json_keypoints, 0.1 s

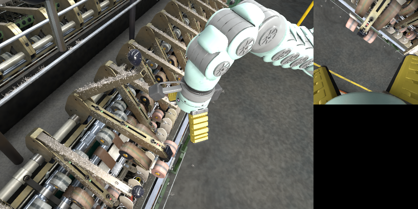R 696 -77 1493, 0 0 -100, 0 -100 0, 87. Camera 906 153 1879, -31 -57 -76, -93 35 12
{"arm": {"points": [696.3, -77.4, 1612.7, 696.2, -23.8, 1492.7, 696.2, -130.8, 1492.6]}}

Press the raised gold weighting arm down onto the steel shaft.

{"arm": {"points": [696.2, -77.3, 1591.7, 696.2, -23.8, 1471.7, 696.2, -130.8, 1471.7]}}
